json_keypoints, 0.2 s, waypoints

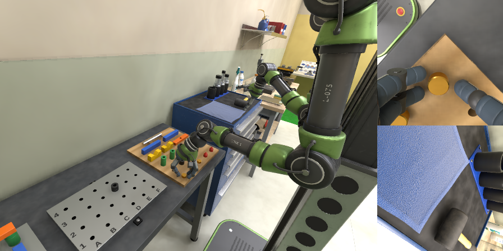R 382 -395 1094, 65 -37 -67, 58 -34 74, 126, tips 0 -75 146, 12 74 147, -12 74 147. L 380 212 882, 0 0 -100, 77 64 0, 28, tips 0 23 145, 12 -22 147, -12 -23 147. Base. Camera 80 728 1439, 45 -76 -47, -82 -56 11
{"right": {"points": [303.9, -351.3, 1174.2, 339.3, -370.9, 1039.6, 423.8, -419.9, 1148.3], "thumb": [0.0, -74.9, 145.6], "index": [11.5, 73.7, 146.7], "middle": [-11.5, 73.7, 146.7]}, "left": {"points": [379.3, 212.1, 1001.8, 398.2, 227.6, 881.8, 361.0, 196.5, 881.7], "thumb": [0.0, 23.3, 145.4], "index": [11.5, -22.0, 146.5], "middle": [-11.5, -22.5, 146.7]}, "base": [0.0, 0.0, 0.000]}

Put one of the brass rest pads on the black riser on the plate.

{"right": {"points": [304.5, -351.0, 1174.2, 339.8, -370.6, 1039.7, 424.3, -419.6, 1148.3], "thumb": [0.0, -74.8, 145.6], "index": [11.5, 73.6, 146.8], "middle": [-11.5, 73.6, 146.8]}, "left": {"points": [378.8, 212.3, 1000.3, 394.2, 225.0, 880.4, 364.1, 199.6, 880.3], "thumb": [0.0, 18.3, 145.4], "index": [11.5, -17.0, 146.6], "middle": [-11.5, -17.5, 146.7]}, "base": [0.2, 0.0, 0.000]}
